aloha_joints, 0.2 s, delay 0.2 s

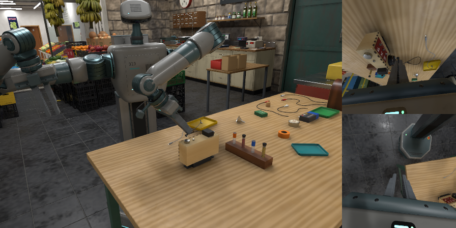R joints 72 79 -43 120 -65 114 -127, 397 -437 208, -10 18 -98, 10 98 17, 20. L joints 109 -5 -117 85 -73 103 0, 563 32 105, 0 62 -78, -99 -12 -9, 3. Torso joints 619. Base. Camera 1307 -343 479, -87 36 -34, 39 92 -4
[1.905, -0.082, -2.040, 1.485, -1.268, 1.797, -0.009, 0.02, 1.255, 1.371, -0.746, 2.087, -1.140, 1.991, -2.217, 0.16, 0.619, 0.000, 0.000, 0.000]

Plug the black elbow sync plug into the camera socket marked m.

[1.861, -0.107, -2.069, 1.393, -1.307, 1.793, -0.065, 0.00, 1.255, 1.373, -0.746, 2.087, -1.138, 1.990, -2.218, 0.16, 0.619, 0.000, 0.000, -0.001]
